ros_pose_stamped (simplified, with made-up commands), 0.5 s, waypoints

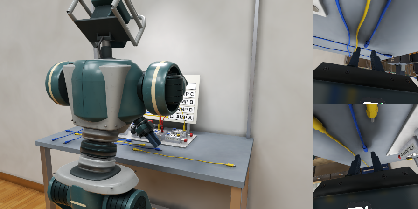R 372 -33 37, 0 -67 -74, 100 0 0, 30. L 373 422 36, -5 68 -73, -100 -8 0, 30. Base. Camera -675 -526 462, 89 42 -19, 42 -91 -1
right_pose: {position: {x: 0.3719, y: -0.0329, z: 0.0368}, orientation: {x: 0.659, y: 0.660, z: -0.254, w: 0.255}}
right_gripper: {position: 0.0303}
left_pose: {position: {x: 0.3731, y: 0.4215, z: 0.0363}, orientation: {x: -0.682, y: 0.633, z: 0.269, w: 0.247}}
left_gripper: {position: 0.0298}
base: {forward: 0.0000, left: 0.0000, turn_left: 0.000}

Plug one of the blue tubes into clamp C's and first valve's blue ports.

right_pose: {position: {x: 0.3728, y: -0.0351, z: 0.0308}, orientation: {x: 0.659, y: 0.660, z: -0.254, w: 0.255}}
right_gripper: {position: 0.0233}
left_pose: {position: {x: 0.3734, y: 0.4221, z: 0.0304}, orientation: {x: -0.671, y: 0.643, z: 0.264, w: 0.256}}
left_gripper: {position: 0.0228}
